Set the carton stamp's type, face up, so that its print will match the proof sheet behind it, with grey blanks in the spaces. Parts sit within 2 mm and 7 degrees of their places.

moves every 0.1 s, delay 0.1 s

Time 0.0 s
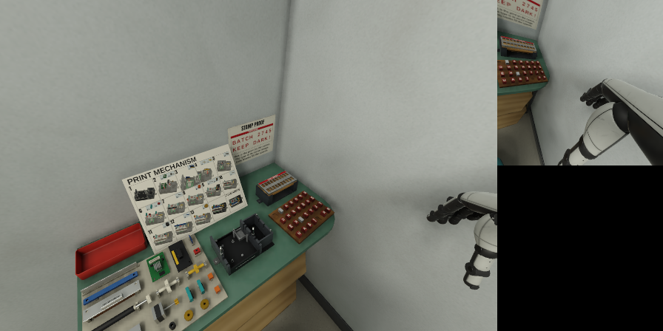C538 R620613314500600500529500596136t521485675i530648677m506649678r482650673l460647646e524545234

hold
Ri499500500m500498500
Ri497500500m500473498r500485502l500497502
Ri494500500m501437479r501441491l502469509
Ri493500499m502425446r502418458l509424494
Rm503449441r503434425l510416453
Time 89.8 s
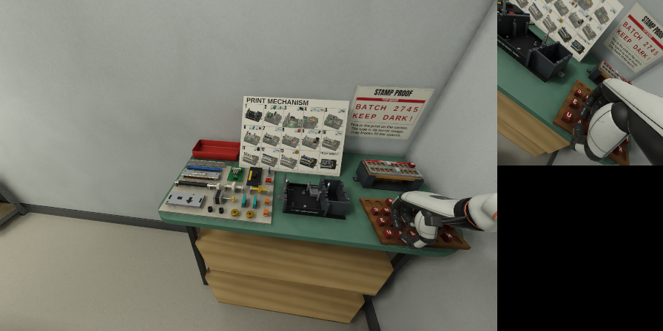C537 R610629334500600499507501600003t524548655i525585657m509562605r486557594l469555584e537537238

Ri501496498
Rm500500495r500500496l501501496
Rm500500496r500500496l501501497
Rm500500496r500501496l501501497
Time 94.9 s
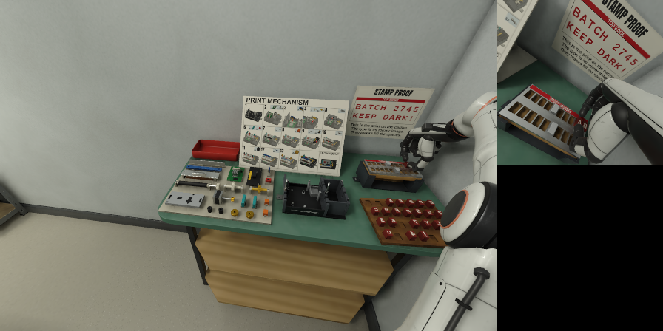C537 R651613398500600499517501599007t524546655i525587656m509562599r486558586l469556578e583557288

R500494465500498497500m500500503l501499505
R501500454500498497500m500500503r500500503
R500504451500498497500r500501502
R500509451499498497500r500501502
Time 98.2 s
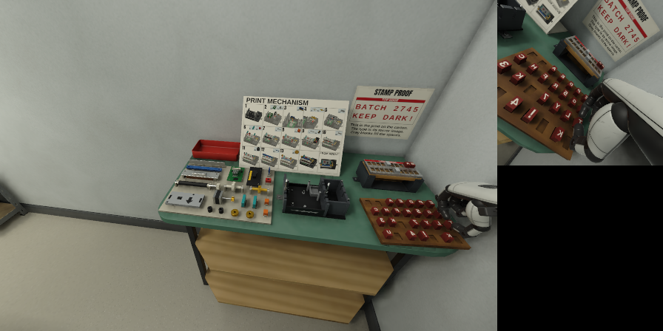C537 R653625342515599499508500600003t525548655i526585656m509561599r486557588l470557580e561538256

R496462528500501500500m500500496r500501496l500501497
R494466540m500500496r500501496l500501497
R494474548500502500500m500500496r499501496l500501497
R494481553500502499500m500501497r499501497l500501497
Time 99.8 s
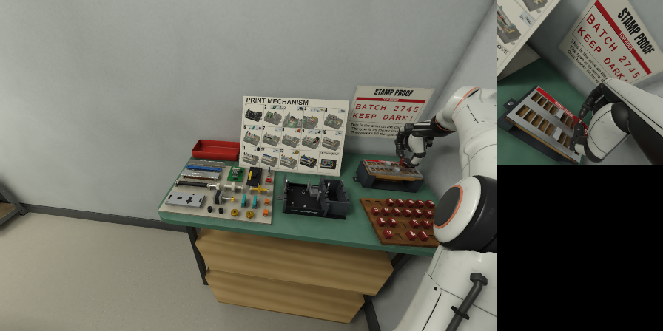C537 R647611400515599497515501599004t525548655i526585657m509563589r486560580l469560572e576552286

hold
hold
R500500498
R500501498500501500500
R500502499
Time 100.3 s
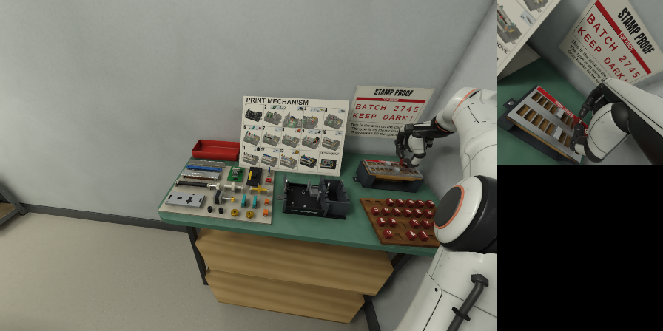C537 R647611399515599497516501599004t525548655i526585657m509563589r486560580l469560572e575552286

R499503499
R499504499
R500504499
R500504499
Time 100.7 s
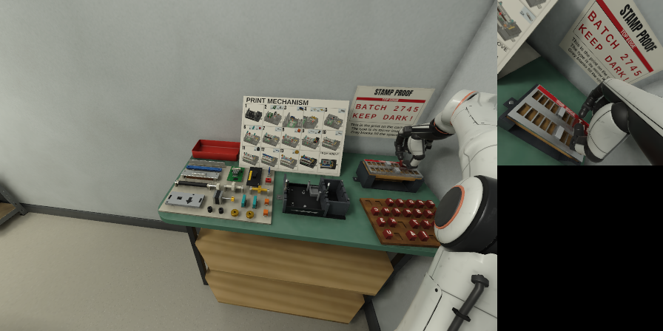C537 R647613399515599497516501599004t525548655i526585657m509563589r486560580l469560572e575552286

hold
hold
Rt500504499i500496498m500501500r499501500
Rt500501499i500499499m500501500r500501500
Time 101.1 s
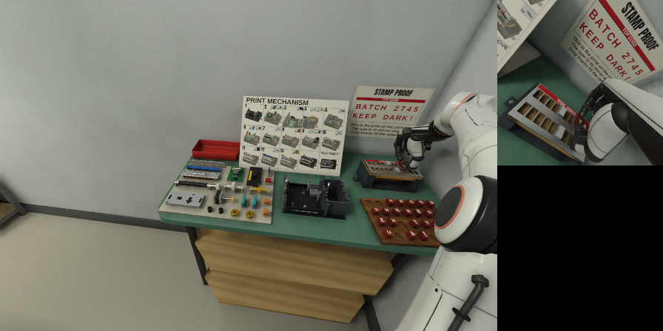C537 R647614399515599497516501599004t525548655i525584657m509563589r486560580l469560572e575552286

Rt500499500i500501500m500499500r500499500
Rm500499500r500499500
Rt500498500i500502500
Ri500503500m500499505r500499503l500499502
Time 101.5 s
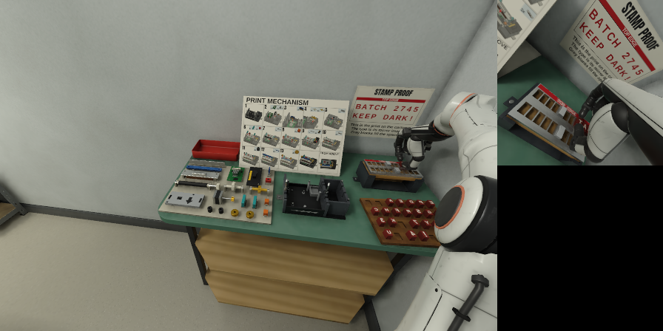C537 R647614399515599497516501599006t525547655i525585657m509563589r486560580l469560572e575552286

Rm500498509r500498509l501497508
Rm500498510l500498505
R499497499m500500509r500499504l501497505
R496492496m500501506r500500503l501498504
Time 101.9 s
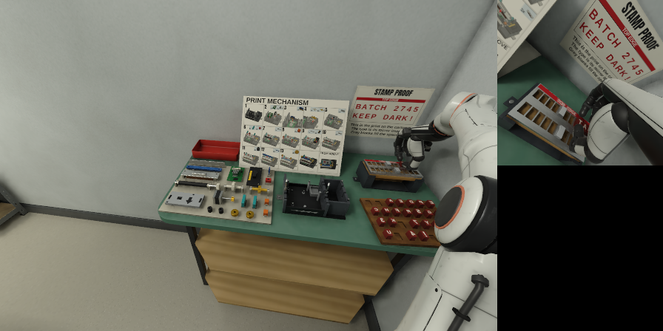C537 R647614399515599497516501599007t524546655i525588657m509561600r486557588l469557578e575552286

R491487491m500500503r500500503
R481489480501499502500m499501502r500500503l501500503
R472495469501498504500r500500503
R466501463500498504500l500500502
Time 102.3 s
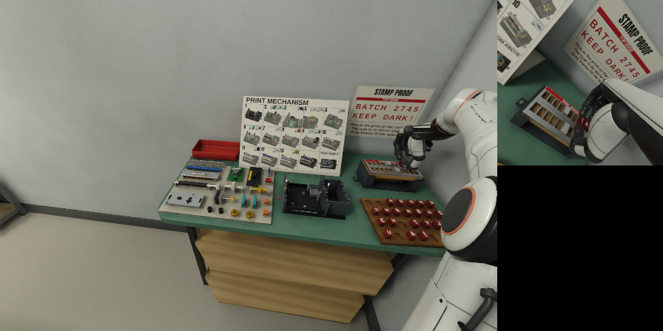C537 R641610394513599498515500599008t524545655i525588657m509562605r486557592l470555583e572548281

R463506462500498504500
R463510462500498505500l500501501
R465512462499498505500
R465514462499498505500
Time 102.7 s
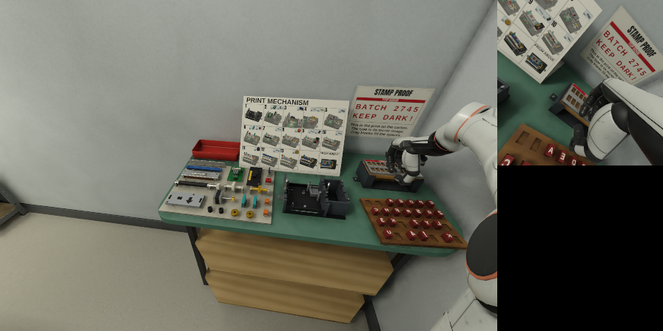C537 R625614378508600500512499599008t524545655i525588657m508562605r486557593l470555584e560540265

R465515462499498505500
R467516464499498505500
R470517467499498504500
R476516473499498504500
